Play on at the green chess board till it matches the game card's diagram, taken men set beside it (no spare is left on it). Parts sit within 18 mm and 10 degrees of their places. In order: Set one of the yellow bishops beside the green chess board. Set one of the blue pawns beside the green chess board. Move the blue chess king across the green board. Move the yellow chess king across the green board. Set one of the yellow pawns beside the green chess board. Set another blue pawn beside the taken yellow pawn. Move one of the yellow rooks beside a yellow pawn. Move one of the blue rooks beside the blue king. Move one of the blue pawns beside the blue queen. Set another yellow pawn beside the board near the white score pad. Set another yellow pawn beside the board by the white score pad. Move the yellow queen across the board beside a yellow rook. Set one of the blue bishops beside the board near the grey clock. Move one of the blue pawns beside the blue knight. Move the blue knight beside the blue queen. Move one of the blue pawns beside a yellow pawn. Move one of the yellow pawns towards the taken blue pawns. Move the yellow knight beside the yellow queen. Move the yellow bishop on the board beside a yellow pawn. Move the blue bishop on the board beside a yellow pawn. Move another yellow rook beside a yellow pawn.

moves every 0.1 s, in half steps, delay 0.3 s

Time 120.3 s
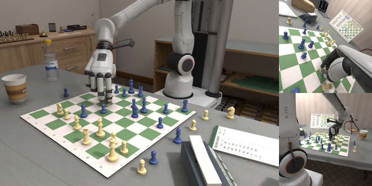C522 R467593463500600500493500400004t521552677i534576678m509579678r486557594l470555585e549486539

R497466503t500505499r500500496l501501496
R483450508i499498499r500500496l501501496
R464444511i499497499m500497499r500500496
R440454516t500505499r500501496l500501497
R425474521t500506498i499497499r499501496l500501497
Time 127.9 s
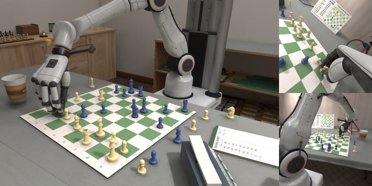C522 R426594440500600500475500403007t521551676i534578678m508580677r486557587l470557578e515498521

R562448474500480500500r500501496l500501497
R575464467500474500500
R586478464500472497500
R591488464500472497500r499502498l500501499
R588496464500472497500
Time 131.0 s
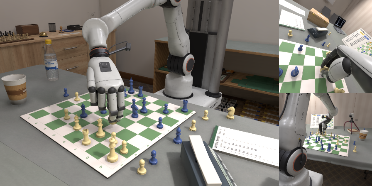C522 R479590417500600500535500406007t521551676i534578678m509580678r485560580l469560573e531493517

R500496503t500499500i500501500m500501500
Rt500499500i500502500m500502500
Rt500498500i500502500m500502500
Rt500497500i500503500m500503500
Rt500494500i500507500m500506500r500499502l500499502
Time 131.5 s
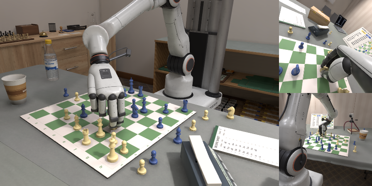C522 R480595417500600500535500406008t521550677i534579678m509580678r485560580l469560573e530494516

Rt500493500i500510500m500509500r501496504l500500504
Rr500498508l500498505
Rr500499506l502497508
Rt501499500r500500505l502496505
R501494501r500500503l501499503
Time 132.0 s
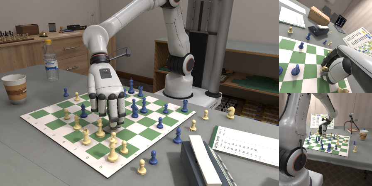C522 R479594417500600500535500406021t521544676i534587678m509587678r486558582l468559574e530494516

R501476501r500500503l500500503
R497452503r500500503
R482432500r500500503
R459428499t500502500i500497500m500497500r500500503l501499501
R429448496i500499500m500499500r500500501
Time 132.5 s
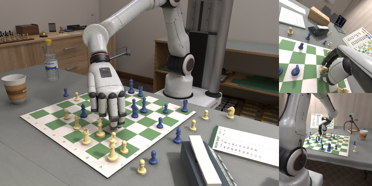C522 R480593417500600500535500406028t521542676i534591678m509591678r486557590l470556582e530493516

R405474496t500506499i499497499m500497499r500501498l501500498
R402496496t500499500i500499500m501500500r500500501l500500501
R410502495t500502500i500498500m500498500r499500500l500500499
R431510498t500499501i500500501m500500501r500500502l500500501
R456512499t500502500i499500500m500499500r500501500
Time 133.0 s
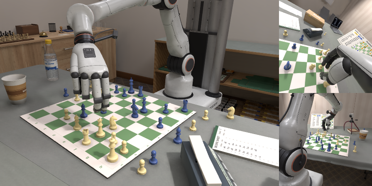C522 R465578416500600500535500406024t522544676i534589678m509589678r486557593l470555584e524496514

R479508500t500500501i500501500r500500501
hold
Rt500499500
hold
R500500500
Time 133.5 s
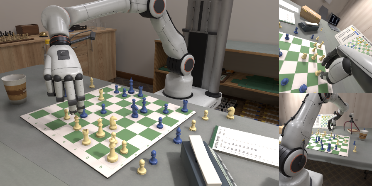C522 R448580415501600500535500406022t522545677i533588678m509588678r486557594l470556584e512505508

R500512500
R501528499
R503540500
R501540501t500503500i500497500m500498500
R501530501t500505500i500495500m500495500
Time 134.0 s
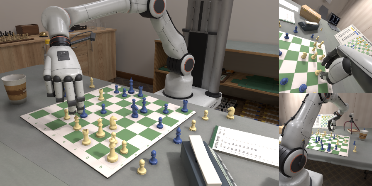C522 R448581415500600500535500406022t521544677i534589678m509588678r486557594l470556584e512505508

R500518500i500495500
R501508501t500505500i500495500m500495500
Rt500504500i500495500m500495500
Rt500504500i500495500m500495500
Rt500504500i500495500m500495500
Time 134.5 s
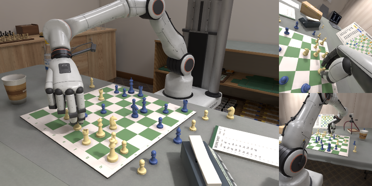C522 R449591414500600500535500406014t522549677i534584678m509584678r486557594l470556584e511506507

Rt499500500i500499500m500495500
Rt500504499i499498499m500499499r500500499
Rt500508497i499497498m499498498r500500496l500501497
Rm499499499l501501496
R501496501t501506498r500500496
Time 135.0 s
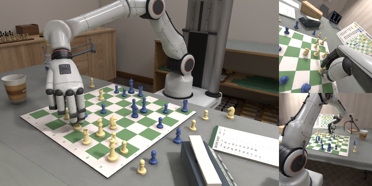C522 R449591415500600500535500406006t522552677i534579679m509578678r486557594l470556584e511506507

R500482503i499496499m500498499r500500496l501501497
R497466505500498500500r500500496l500501497
R488450516500496500500r500501496l500501497
R477444528500492500500r500501496l500501497
R462452545500486500500t501506499l500501497
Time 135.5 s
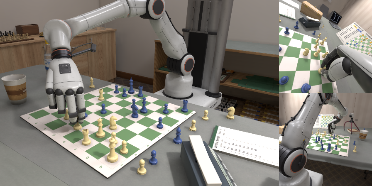C522 R449590415500600500535500406003t521554676i534579678m508578678r486557589l470557580e511506507

R449470559501484499500t501507498m500497499r500501497l500501497
R444488566500482497500i499496499r500501497l500501497
R445498568501482499500r500501497
R447504564501482499500r499502498
R450508558501484499500
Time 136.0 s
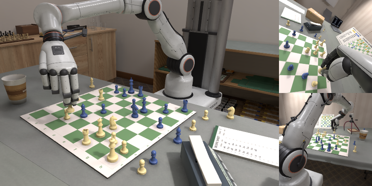C522 R440578424499600499544500410003t521554676i534579678m509578677r486558583l469559575e507507510

R465516542503488497500
R480518529r500502499l500500499
R492512512503496500500
hold
hold
